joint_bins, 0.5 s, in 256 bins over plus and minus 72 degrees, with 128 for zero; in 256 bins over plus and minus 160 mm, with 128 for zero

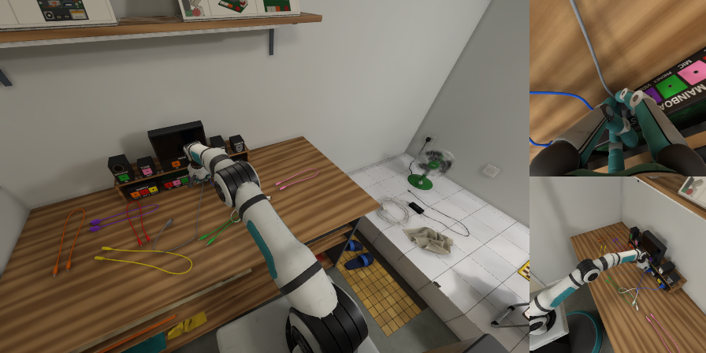R joints -11 66 47 -4 47 12, 858 140 43, 33 1 -94, 94 1 33, 26, tips 0 28 100, 8 -4 147, 14 10 151, -14 10 150, -9 -4 148. Torso joints 631. Base. Camera 19 154 783, 67 -30 -68, -41 -91 0

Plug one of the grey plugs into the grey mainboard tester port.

128 130 124 128 130 128 16 128 128 128 125 133 125 127 129 128 128 129 128 131 132 124 128 128 128 128
